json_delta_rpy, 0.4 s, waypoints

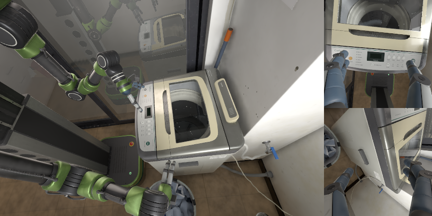R 567 -266 910, 23 66 -71, 14 70 70, 115, tips 0 -67 146, 12 66 147, -12 66 147. L 454 109 1022, 39 -2 -92, -1 -100 2, 126, tips 0 75 145, 12 -74 146, -12 -74 146. Camera 629 -349 1631, -9 52 -85, 99 -7 -15

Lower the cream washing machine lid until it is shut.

{"right": {"position": {"x": -3.2, "y": -5.1, "z": 2.1}, "rotation": {"roll": -0.8, "pitch": 0.3, "yaw": 0.0}, "grip": 0.92, "thumb": {"thumb_x": 0.0, "thumb_y": -0.1, "thumb_z": 0.0}, "index": {"index_x": 0.0, "index_y": 0.6, "index_z": 0.5}, "middle": {"middle_x": 0.0, "middle_y": 0.2, "middle_z": 0.2}}, "left": {"position": {"x": 0.0, "y": 0.2, "z": -0.1}, "thumb": {"thumb_x": 0.0, "thumb_y": 0.1, "thumb_z": -0.1}, "index": {"index_x": 0.0, "index_y": 0.4, "index_z": 0.3}, "middle": {"middle_x": 0.0, "middle_y": 0.1, "middle_z": 0.1}}}
